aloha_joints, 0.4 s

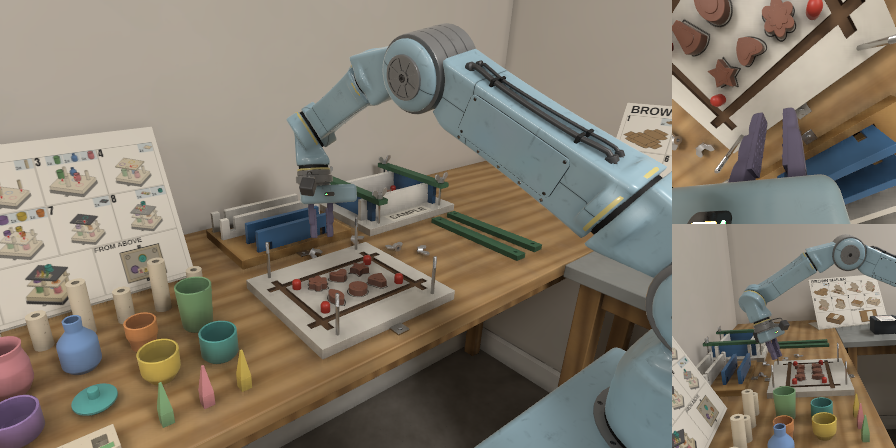R joints -9 58 -11 63 -9 93 -6, 663 74 883, -29 15 -94, 45 89 0, 19. Torso joints 498. Camera -42 525 1251, 75 -53 -39, -58 -82 -1
[-0.158, 1.008, -0.192, 1.102, -0.155, 1.621, -0.106, 0.26, 0.498]

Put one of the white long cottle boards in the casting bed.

[-0.062, 1.131, -0.235, 0.845, -0.007, 1.795, 0.202, 0.26, 0.498]
